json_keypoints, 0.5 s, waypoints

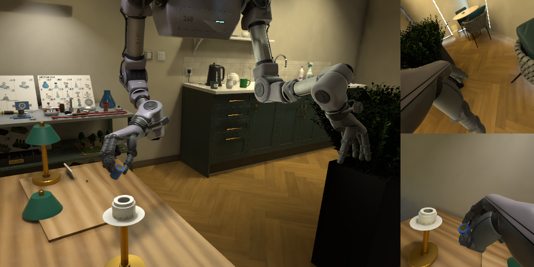R 316 -350 980, 53 -23 -82, 22 -89 39, 20, tips 14 29 124, 22 65 125, 5 64 125, -12 43 56, -28 41 51. L 534 282 1016, 19 -4 -98, 8 -100 5, 96, tips 15 12 123, 26 -105 124, 5 -106 125, -16 -106 122, -40 -102 103. Base. Camera 1093 -501 1303, -86 43 -27, 43 90 5
{"right": {"points": [252.6, -322.2, 1078.0, 311.3, -332.2, 971.8, 320.0, -368.2, 987.7], "thumb": [14.4, 29.2, 123.8], "index": [22.1, 65.0, 125.0], "middle": [5.0, 63.8, 125.2], "ring": [-11.8, 43.4, 55.6], "little": [-27.8, 40.5, 50.9]}, "left": {"points": [511.8, 286.3, 1134.3, 539.1, 224.1, 1019.6, 529.5, 339.6, 1013.4], "thumb": [15.0, 12.0, 123.1], "index": [25.9, -105.4, 124.4], "middle": [5.0, -106.2, 125.3], "ring": [-16.1, -106.4, 121.7], "little": [-39.7, -102.0, 103.2]}, "base": [0.0, 0.0, 0.000]}

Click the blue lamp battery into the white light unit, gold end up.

{"right": {"points": [331.8, -349.4, 1082.5, 423.5, -350.8, 1004.0, 421.9, -376.4, 1007.0], "thumb": [15.9, 42.8, 120.1], "index": [21.1, 58.3, 123.3], "middle": [5.0, 58.8, 123.8], "ring": [-11.6, 43.5, 55.6], "little": [-27.6, 40.6, 50.9]}, "left": {"points": [512.2, 286.2, 1134.4, 539.5, 223.9, 1019.8, 529.9, 339.4, 1013.5]}, "base": [0.0, 0.2, 0.000]}
